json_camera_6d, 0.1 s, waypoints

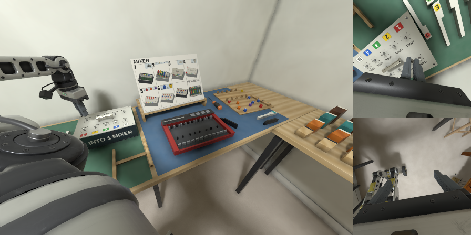R 475 260 5, 0 80 61, 77 39 -51, 110. L -430 -21 546, 0 80 60, -92 -23 31, 8. Base. Head 40 37. Camera 459, 0 -80 -61
{"right": {"position": [0.475, 0.260, 0.005], "rotation": [0.644, -0.463, 0.609, 0.765, 0.390, -0.512], "gripper": 0.110}, "left": {"position": [-0.430, -0.021, 0.546], "rotation": [-0.390, 0.554, -0.736, -0.921, -0.231, 0.314], "gripper": 0.008}, "base": [0.000, 0.000, 0.000], "head": [0.699, 0.650]}

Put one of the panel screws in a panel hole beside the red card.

{"right": {"position": [0.475, 0.261, 0.005], "rotation": [0.643, -0.463, 0.610, 0.765, 0.389, -0.513], "gripper": 0.110}, "left": {"position": [-0.493, -0.044, 0.585], "rotation": [-0.190, 0.595, -0.781, -0.982, -0.118, 0.149], "gripper": 0.000}, "base": [-0.001, 0.000, 0.000], "head": [0.690, 0.650]}
